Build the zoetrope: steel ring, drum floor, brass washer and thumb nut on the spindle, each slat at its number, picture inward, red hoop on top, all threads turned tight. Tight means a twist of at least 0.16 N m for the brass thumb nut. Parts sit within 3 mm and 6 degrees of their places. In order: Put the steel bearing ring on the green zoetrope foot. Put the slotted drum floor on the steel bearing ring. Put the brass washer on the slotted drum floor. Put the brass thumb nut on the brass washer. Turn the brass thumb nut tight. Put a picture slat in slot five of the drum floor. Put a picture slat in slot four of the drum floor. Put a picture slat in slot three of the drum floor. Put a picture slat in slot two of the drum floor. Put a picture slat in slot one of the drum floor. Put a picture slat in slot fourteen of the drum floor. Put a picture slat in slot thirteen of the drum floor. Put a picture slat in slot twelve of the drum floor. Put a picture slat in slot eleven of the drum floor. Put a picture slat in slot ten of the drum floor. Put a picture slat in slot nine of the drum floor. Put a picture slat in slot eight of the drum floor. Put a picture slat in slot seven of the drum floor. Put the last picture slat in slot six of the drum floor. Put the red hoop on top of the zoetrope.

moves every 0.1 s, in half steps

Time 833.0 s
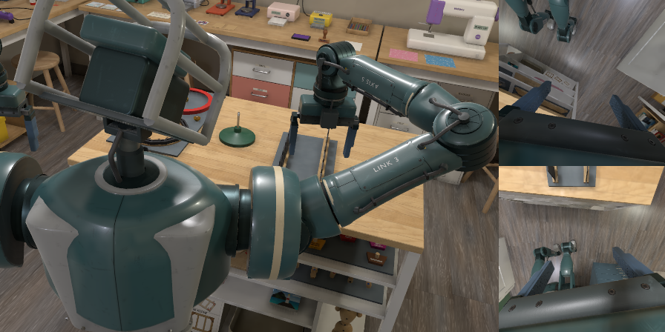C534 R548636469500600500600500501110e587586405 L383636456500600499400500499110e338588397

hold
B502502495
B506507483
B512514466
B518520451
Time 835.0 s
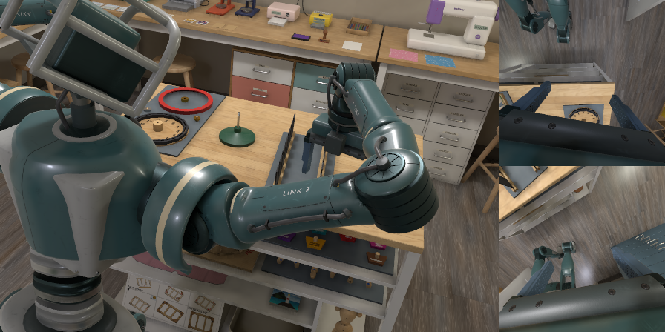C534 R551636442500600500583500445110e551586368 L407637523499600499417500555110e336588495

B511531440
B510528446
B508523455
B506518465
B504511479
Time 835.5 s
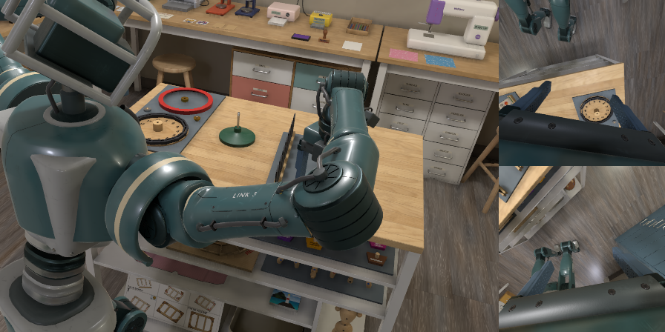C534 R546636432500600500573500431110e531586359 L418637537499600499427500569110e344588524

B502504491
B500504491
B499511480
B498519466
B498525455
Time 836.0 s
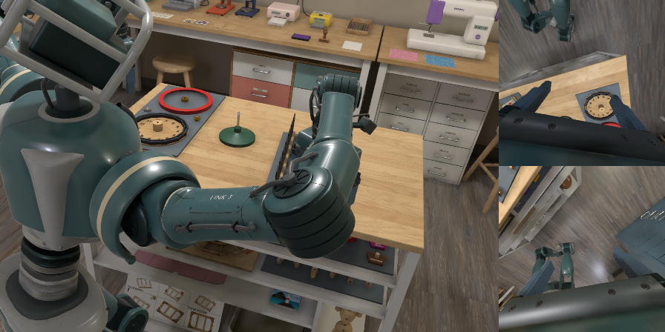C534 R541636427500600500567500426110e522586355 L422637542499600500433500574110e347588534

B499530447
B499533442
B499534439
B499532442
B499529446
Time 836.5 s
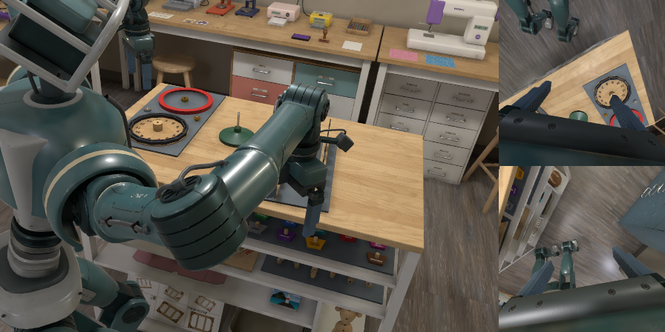C534 R526636414500600500549500413110e492586349 L435636552499600500451500587110e359588560

B499525454
B499519464
B499512477
B499506489
B498504491
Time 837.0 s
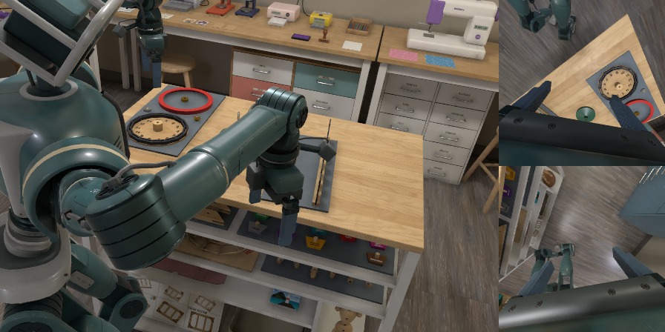C534 R518636409500600500540500408110e475586347 L441636555499600500460500592110e369588573

B495509481
B492518465
B489526451
B486530441
B485533435
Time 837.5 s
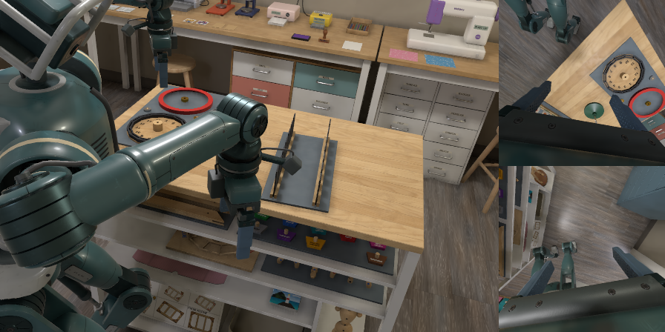C534 R500636400500600500524500403110e451586346 L448637557499600500476500597110e378588585

B485533435
B486531439
B488527446
B491521457
B493514471
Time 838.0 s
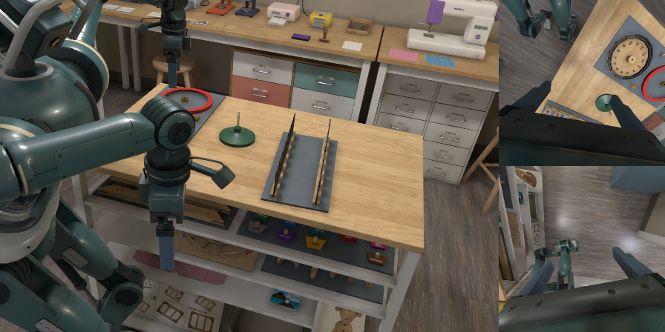C534 R477636394500600500506500400110e415586351 L456636558499600500495500600110e395588600

B497507487
hold
hold
hold
hold
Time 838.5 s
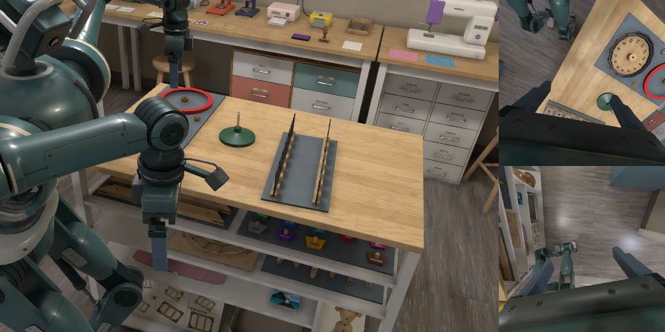C534 R475636393500600500503500400110e412586352 L458636558499600500497500600110e397588601

hold
hold
hold
R500508500e500508500 L500508500e500508500
R500522500e500522500 L500522500e500522500
R500538500e500536500 L500538500e500536500
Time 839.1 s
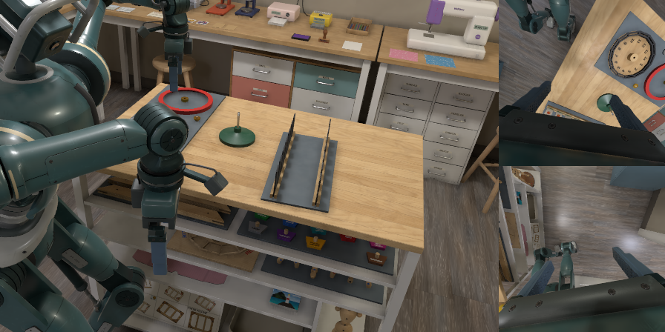C534 R475639393500600500503500400110e412588352 L458639558499600500497500600110e397590601

R500548500e500544498 L500548500e500544502
R500550500e502546498 L500550500e500546502
R500546500e500544500 L500546500e500544502
R500534500e498538502 L500532500e500538498
R500516500e498524502 L500516500e499524496
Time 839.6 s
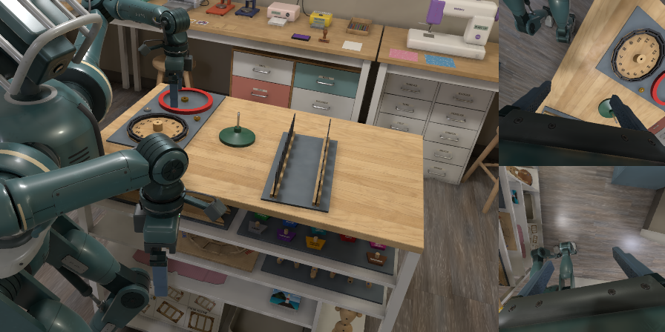C534 R475652393500600500503500400110e412600352 L458651558499600500497500600110e397602602

hold
hold
L500500500
hold
hold
L500500502500498500500
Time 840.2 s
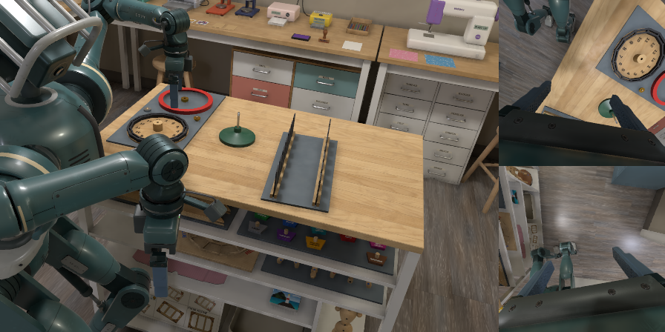C534 R475651393500600500503500400110e411601352 L458651558499600500497500600110e397603601

L503498508500492500500
L506494515502482498500
L508490525501472496500
L509486535503462493500
L511484545503450493500e480498499
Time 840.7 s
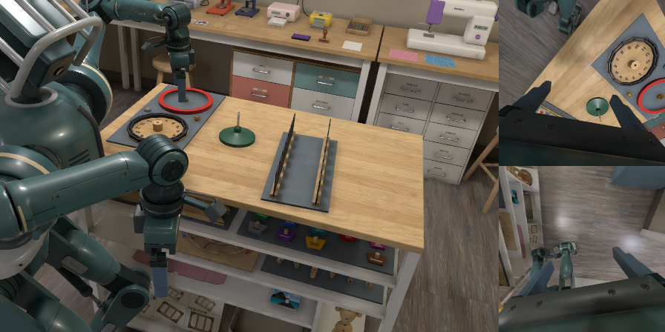C534 R475651393500600500503500400110e411601352 L460649564503600502472499596110e395604602

L510482555503440493500e477496497
R500500500 L510478565503432491500e473502498
L505476574500424490500
L500476581500416490500
L495478586500410488500
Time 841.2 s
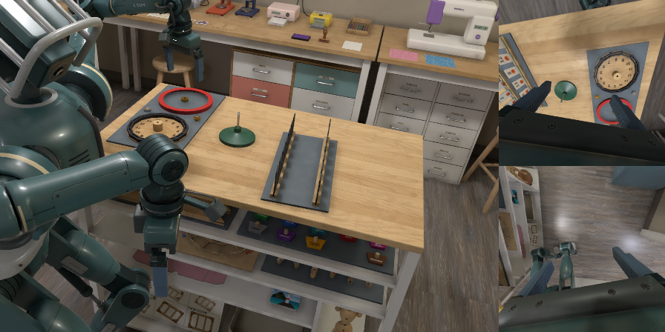C534 R475651393500600500503500400110e411601352 L461643584508599507416503554110e387605601

L488478593498404488500e466512501
L479480598496400488500e468518503
L471486602494396489500e466520503
L463492601494396489500e466522501
L453496600492392489500e466524501
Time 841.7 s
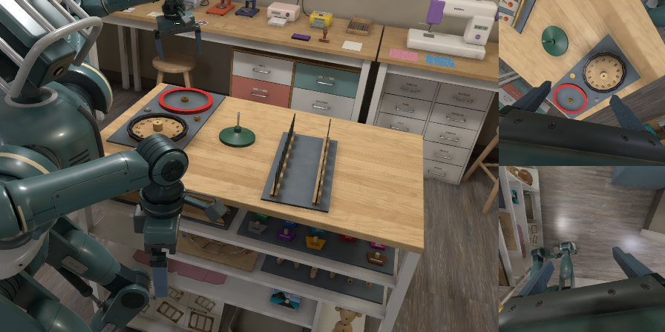C534 R475651393500600500503500400110e411601352 L454639611510599511409514461110e378609602

L446502595490392489500e468526501
L441508590491396491500e470526501
L438516584489398494500e472528500
L437520574489402496500e476530502
L437526566489406496500e478530501
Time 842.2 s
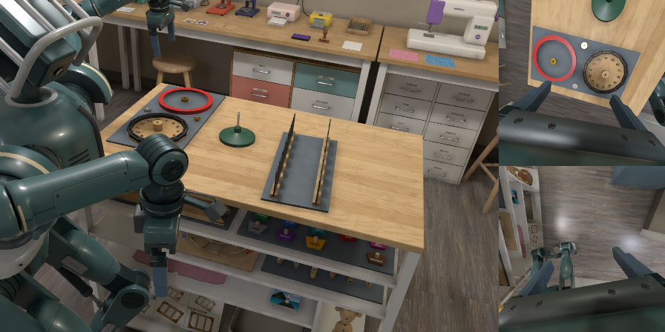C534 R475651393500600500503500400110e411601352 L437642634507599509482510402110e370617602

L438530560490412498500e482528501
L443530551490420500500e484528500
L448530540490428502500e488526502
L453530534490436502500e490522502
L460528526492446503500e492522501
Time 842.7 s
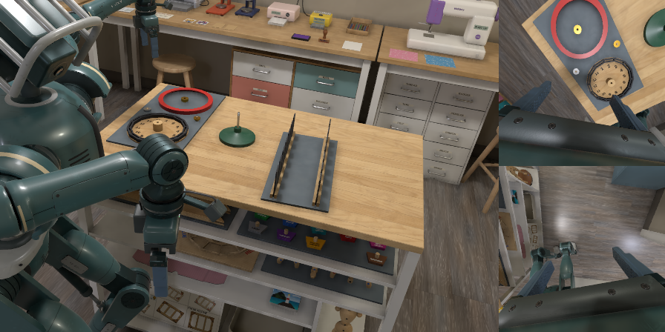C534 R475651393500600500503500400110e411601352 L423651646502600503549501413110e366625603

L467524519494456503500e494516501
L476518514496466503500e496514501
L481512511496476503500
L489508506498486502500
hold
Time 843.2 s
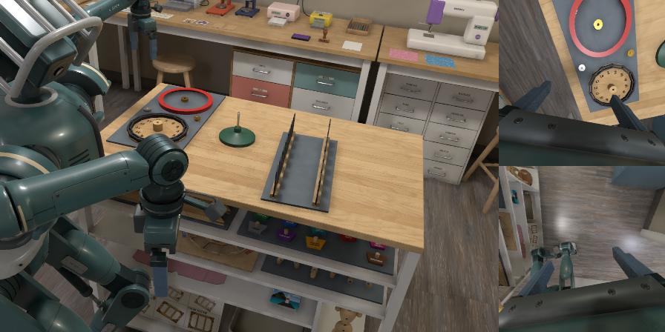C534 R475651393500600500503500400110e411601352 L417655649500600500569500428110e365628603

hold
hold
L500516500500500500460e493498497
L502536500500500500460e486484490
L502562500500500498460e479476485
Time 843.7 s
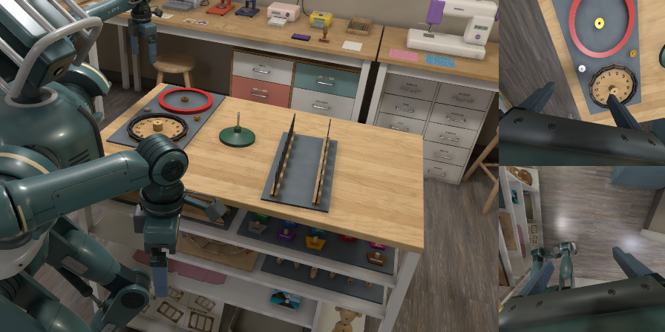C534 R475651393500600500503500400110e411601352 L418660649500600500569500428094e363626602

L500586500500500498460
L500606500500500500460
L502616500500500500460
L502612500
L500598500
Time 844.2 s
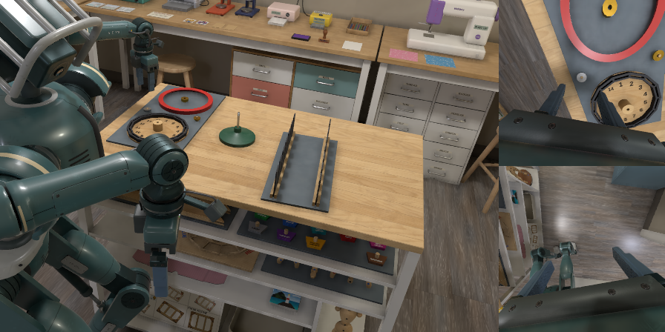C534 R475651393500600500503500400110e411601352 L417689648500600500569500428056e360627600

L500570500e503520506
L500544500e503512504
L502522500e502504502
hold
hold
hold
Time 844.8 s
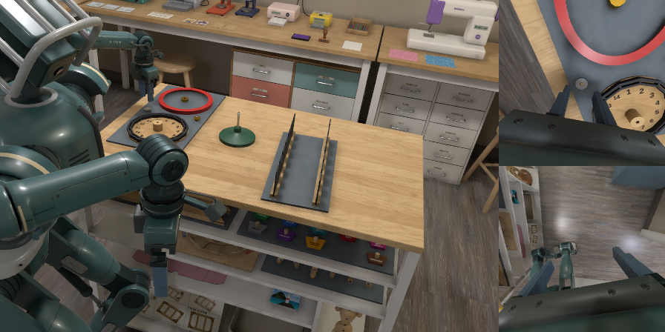C534 R475651393500600500503500400110e411601352 L418698648500600500569500428041e361630601

hold
L500514500
L500530500
L502546500
L500556500
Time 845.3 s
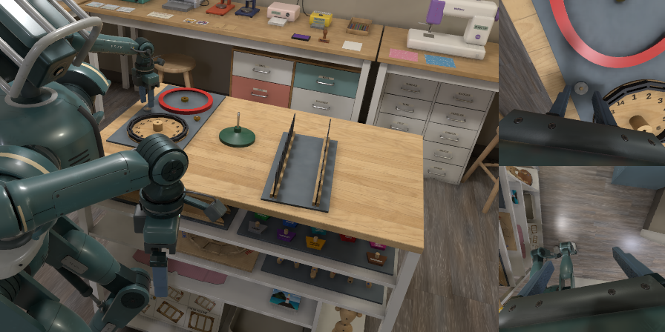C534 R475651393500600500503500400110e411601352 L418705648500600500569500428041e362630602

L500544500
L500526500
L500512500
hold
hold
L500504500498500500460
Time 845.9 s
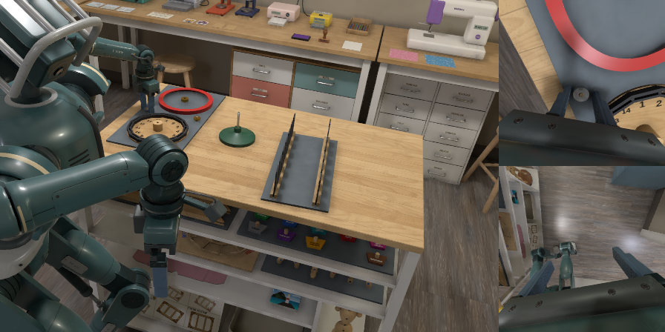C534 R475651393500600500503500400110e411601352 L418710648500600500569500428040e363631602

hold
hold
hold
hold
hold
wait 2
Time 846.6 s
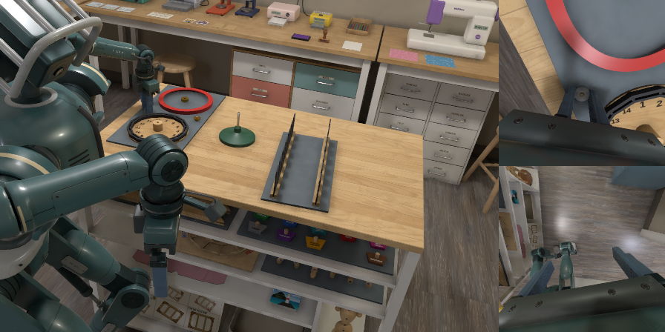C534 R475651393500600500503500400110e411601352 L418710648500600500569500428025e363631602

L500492498
L502478498
L506470497e493502497
L515468492
L538462482500498500500
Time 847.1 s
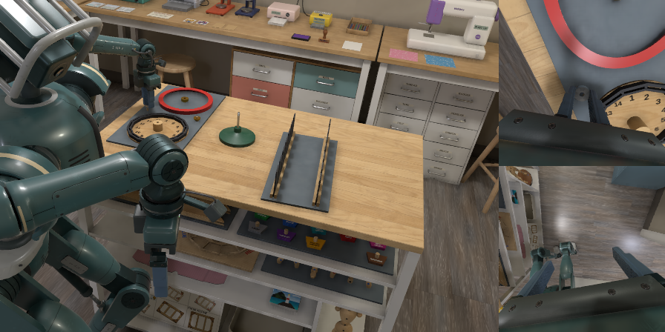C534 R475651393500600500503500400110e411601352 L420704647500600500569500428025e362631602

L564454468500494500500
L590456456500494500500
L605462447500492500500
L613466442500492500500e567520526
L615466442500492500500
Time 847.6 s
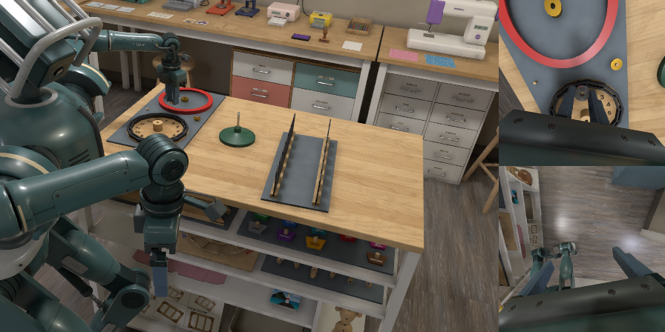C534 R475651393500600500503500400110e411601352 L443694635500600500573500432025e374632607

L615464444500492500500
L615466442498492500500
L617466442498492498500
L615466444500492500500
L615468442500492500500
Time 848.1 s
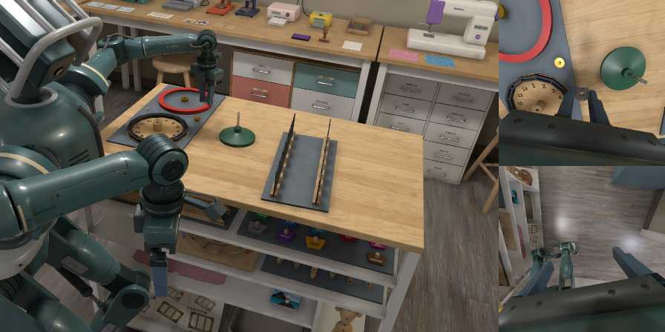C534 R475651393500600499503499400110e411601352 L478683618500600499579500439025e401640610

L615472442e617514484
L603484448500496498500
L588496456
L558508471
L534510485502500500500
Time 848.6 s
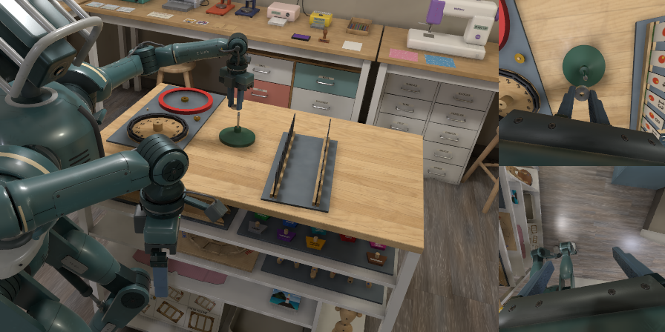C534 R475651393500600500503500400110e411601352 L501681606500600500581500441025e427642604

L513508494
hold
hold
L500500500
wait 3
L503504506
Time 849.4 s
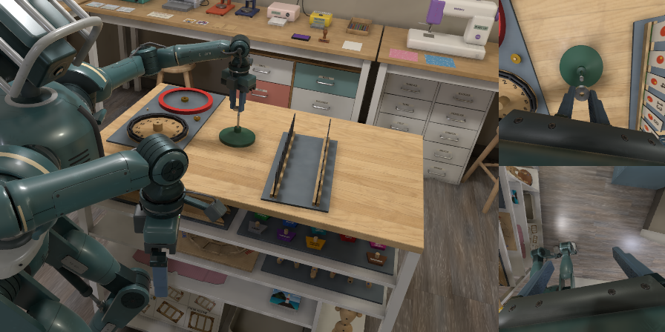C534 R475651393500600500503500400110e411601352 L502682606500600500581500441025e428643604

L504508514
L507512519
L509514519
L508516511
L503514506
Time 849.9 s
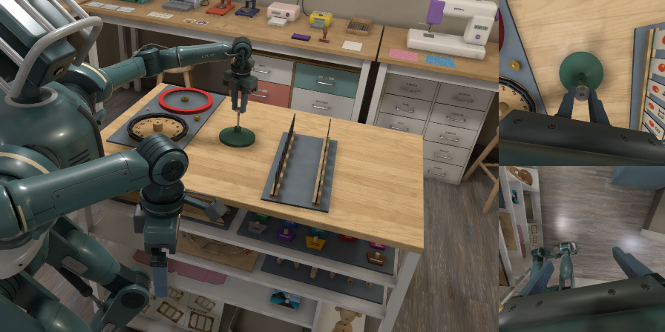C534 R475651393500600500503500400110e411601352 L504685610500600500581500441025e430644603

L500512502
L500508500
L500504500
hold
L500500500
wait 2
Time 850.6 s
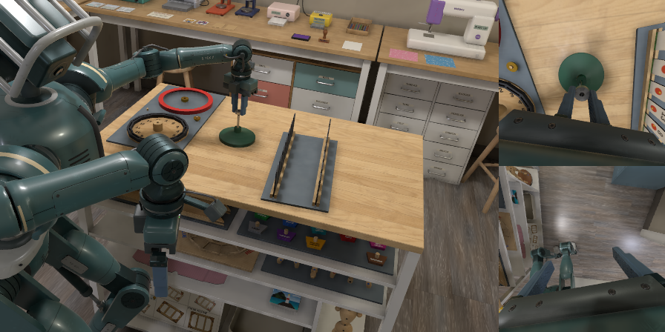C534 R475651393500600500503500400110e411601352 L504687610500600500581500441025e430644603

L500506500
L500512500
L500514500
L500512500
hold
L500506500
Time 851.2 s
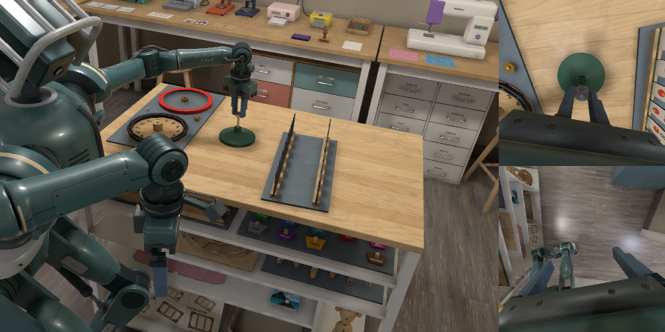C534 R475651393500600500503500400110e411601352 L504690610500600500581500441025e429645603

hold
hold
L500504500494500501500
L500504500490500500500
L500504500495500495500
L498504500505500491500
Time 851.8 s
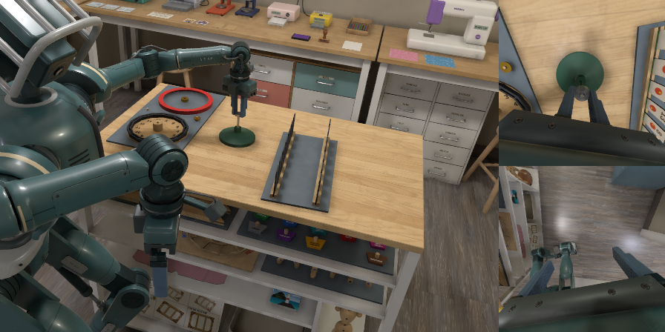C534 R475651393500600500503500400110e411601352 L504690610503600497581495441025e429645603

L500504500511500494500
L500504500512500502500
L502500498510500511500
L502500498502500514500
L502500500494500511500
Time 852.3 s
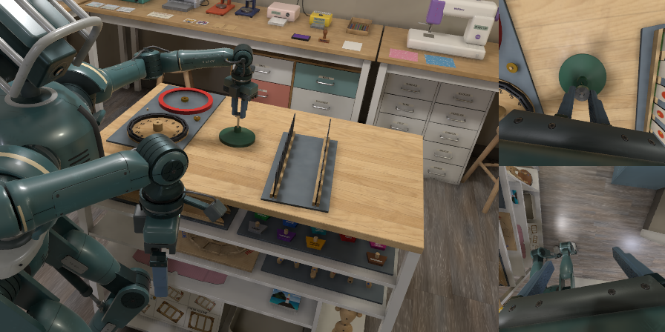C534 R475651393500600500503500400110e412601352 L504690610497600503581504441025e430645603

L502500500487500506500
L502500500487500496500
L500500502490500489500
L500500500501500492500
L500500500510500497500
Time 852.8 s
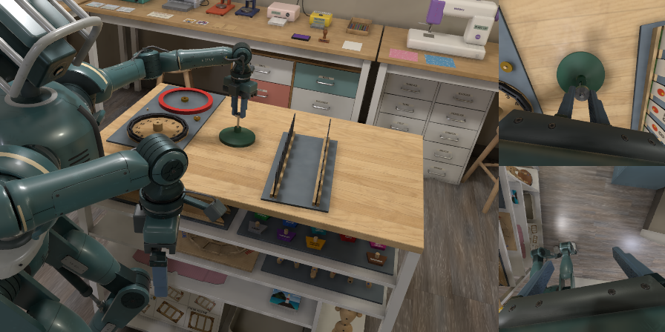C534 R475651393500600500503500400110e411601352 L504690610500600496581498441025e430645603

hold
hold
hold
L500516500
L500532500
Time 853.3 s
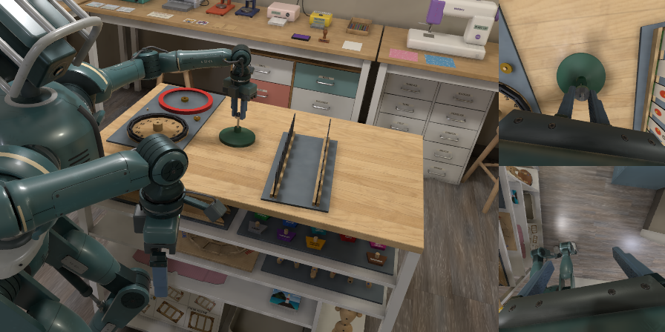C534 R475651393500600500503500400110e412601352 L504692610501600499581499441025e429646603

L500544500
L502546500
L502534500
L502518500
L502508500
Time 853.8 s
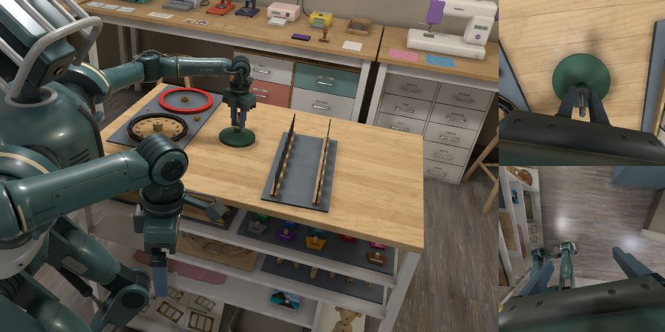C534 R475651393500600500503500400110e412601352 L504701610500600499581499441025e429648603

hold
hold
hold
L502500500500500500517
hold
hold
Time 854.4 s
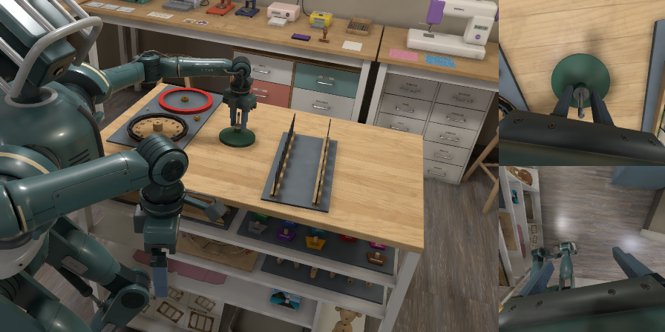C534 R475651393500600500503500400110e411601352 L504701610500600499581499441038e429648603

hold
hold
hold
L498492500
L498476500
L498452500
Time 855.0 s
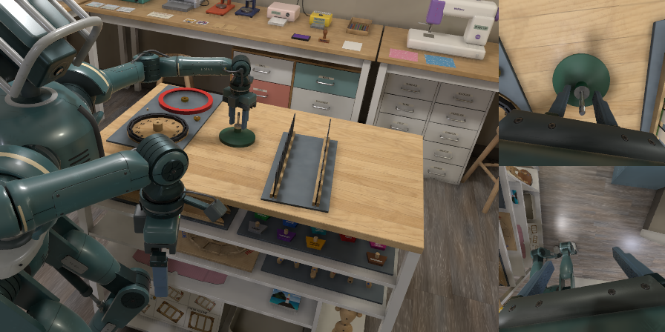C534 R475651393500600500503500400110e411601352 L504699610500600499581499441042e429648603

L498424500
L484416498500500500513
L459426498
L431448500
L405478502
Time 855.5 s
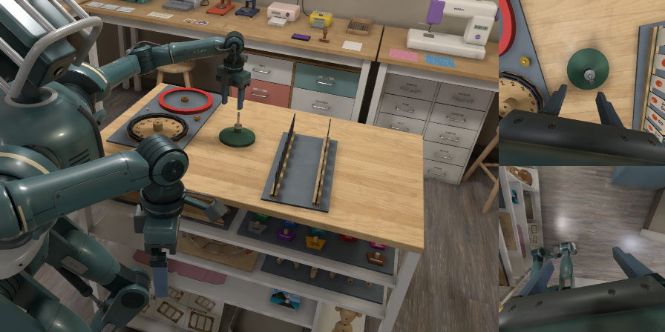C534 R475651393500600500503500400110e412601352 L495680610501600500581499441055e422642606

L389502501
L383516500
L380524498
L376528499e372472497
L379530500e374470483
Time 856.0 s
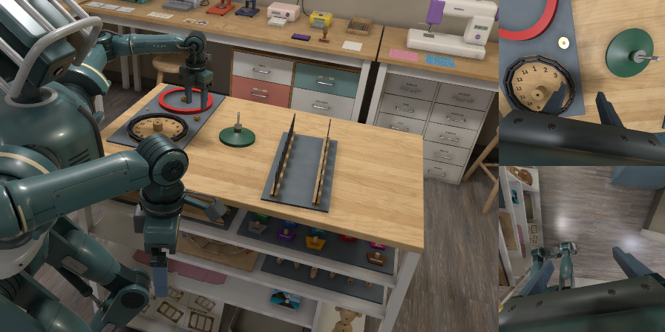C534 R475651393500600500503500400110e412601352 L467683610501600500581499441055e389636610

L381532500e378470472
L389532499e396472465
L405532498
L429532501
L460528500
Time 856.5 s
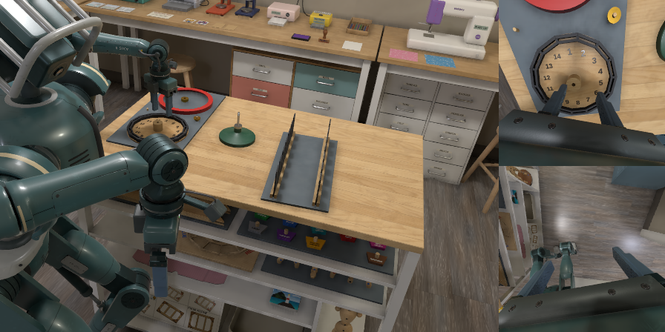C534 R475651393500600500503500400110e411601352 L437692610501600499581499441055e362629601

L482518499
L494508501
hold
L500500500
hold
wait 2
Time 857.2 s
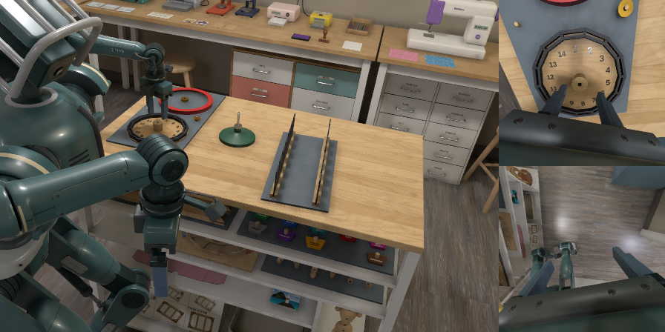C534 R475651393500600500503500400110e411601352 L434695610501600499581499441055e360629600

L498512502
L497528507
L499544506
L499552504
L498544502e507508505
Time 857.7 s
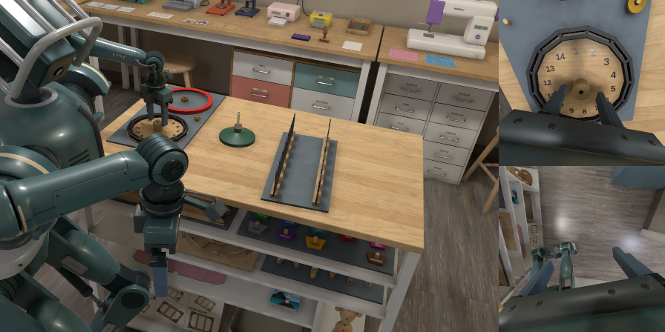C534 R475651393500600500503500400110e411601352 L434703611500600499581499441055e361629601

L500528502
L500512500
L500504500
hold
L500500500502500500460
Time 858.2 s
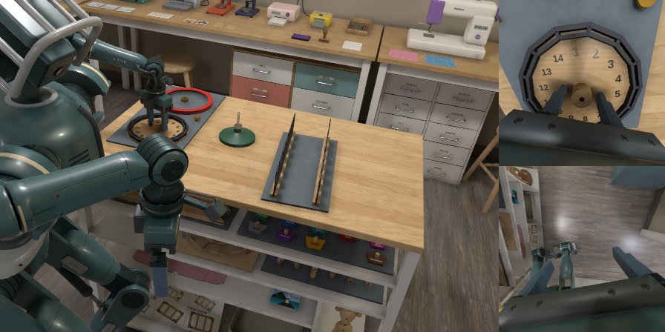C534 R475651393500600500503500400110e411601352 L434707611501600499581499441054e362630602

L500500500500500500460
L500500500500500500460
L500500500500500500460
hold
hold
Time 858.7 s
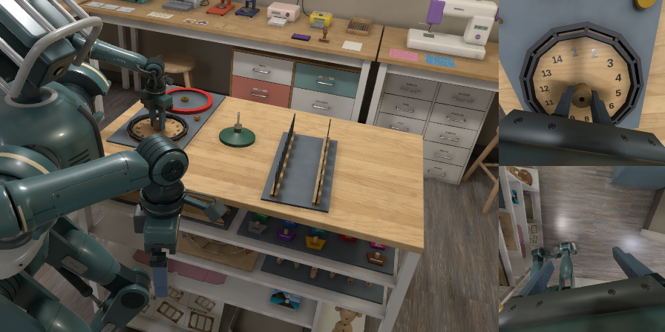C534 R475651393500600500503500400110e412601352 L433707611500600500580500441031e362630602

hold
hold
L500490498
L504476499
L518452501500500500500
L536434500
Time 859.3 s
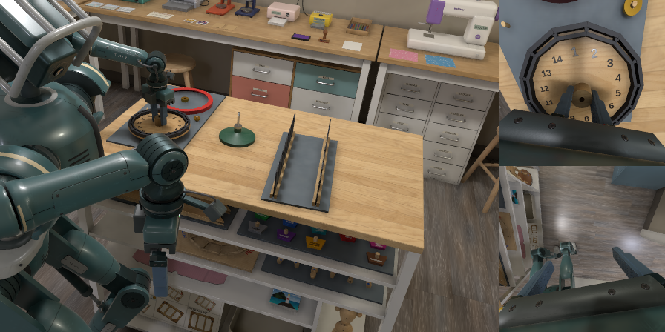C534 R475651393500600500503500400110e412601352 L436700611500600500580500441031e362629602

L566426498
L593424498e580526534
L609428499
L617434498
L625448497
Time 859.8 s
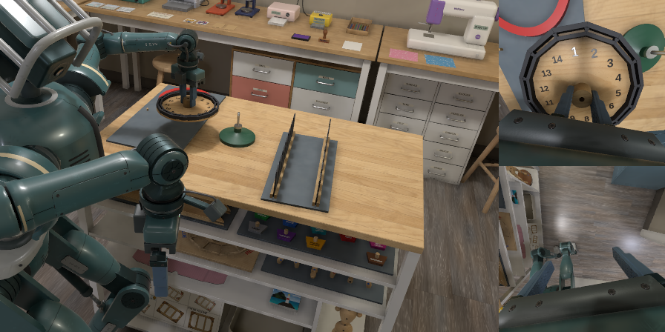C534 R475651393500600500503500400110e411601352 L463681611500600499580500441031e385635610

L627464499
L633478498
L633492498e636520479
L617506498e617510470
L595516500e590502470
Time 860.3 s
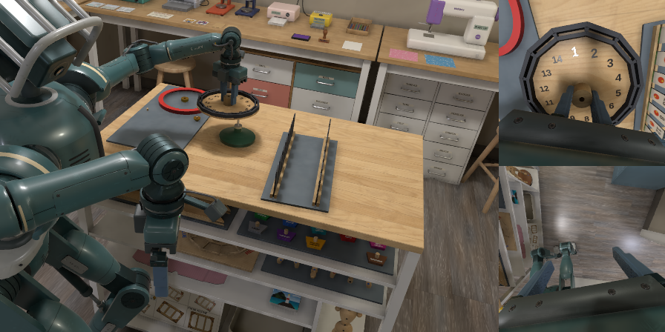C534 R475651393500600500503500400110e411601352 L497678610499600499581500441031e422642606

L563522500e557504477
L535518503
L512512502
L502504502
hold
hold
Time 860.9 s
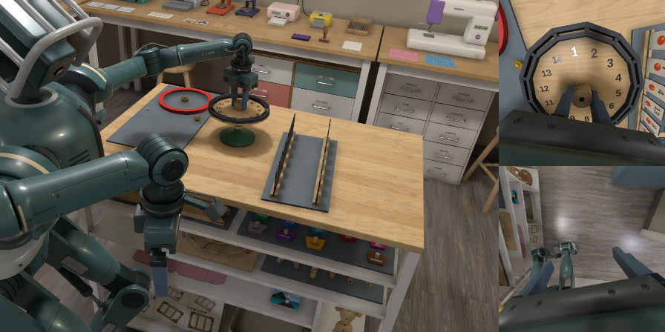C534 R475651393500600500503500400110e411601352 L504682610500600500580500441031e430643603

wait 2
L500502500
L500504500
L500506502500500498500
L498506500
L498508500
